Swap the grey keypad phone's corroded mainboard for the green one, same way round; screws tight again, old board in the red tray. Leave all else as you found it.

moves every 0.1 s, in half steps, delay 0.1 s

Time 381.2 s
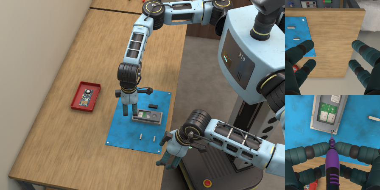C552 R484766438499600499509499400003t518490607i519509607m481505609r481495609e508704512 L517741374466594506482500402058t519537631i519464631m481463631r481536631e606689339

R502490498498488500500t499510492i508485486
R504490496498470500500i508485486
R505492493500432502500i508485486
R509494487500394502500i508485487
R513496485500366502500i508485487
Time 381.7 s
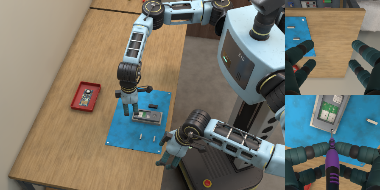C552 R485764437499600498530498405003t518490607i519509607m481505609r481495609e508703511 L517741374466594506482500402058t519537631i519464631m481463631r481536631e606689339

R517496484500352500500i508485486
R519496488500348500500i508485486
R521496492500346500500i508485486
R524496498498346500500i508485486
R524496502498346500500i508485486
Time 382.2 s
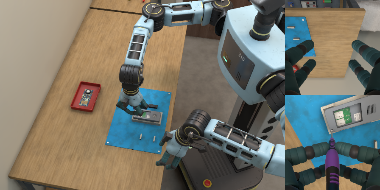C552 R488764434501600499597499476003t518490607i519509608m481505609r481495609e508704509 L517741374466594506482500402058t519537631i519464631m481463631r481536631e606689339

R525496508500346500500i508485486
R523496512500346500500i508485486
R520496516500346500500i508485486
R518498520500346500500i508485486
R512498523500346500500i508485486
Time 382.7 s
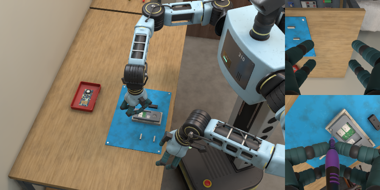C552 R492763436502600500568499573003t518490607i519509608m481505609r481495609e508704511 L517741374466594506482500402058t519537631i519464631m481463631r481536631e606689339

R508500525500346500500i508485486
R502498526500346500500i508485486e498496520
R498498526500346500500i508485486e499496516
R492498525500346500500i508485486e499496516
R488500523500346498500i508485486e499500516
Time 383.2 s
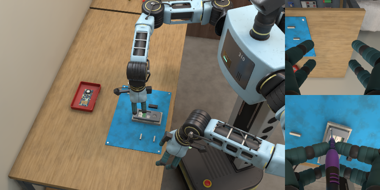C552 R493763440501600501468499595003t518490607i519509608m481505609r481495609e508704515 L517741374466594506482500402058t519537631i519464631m481463631r481536631e606689339

R484500520500346498500i508485486e501500514
R481500516500346500500i508485486e499502510
R481500510498346500500i508485486e498502504
R478498506498346500500i508485486
R478498500498346500500i508485486
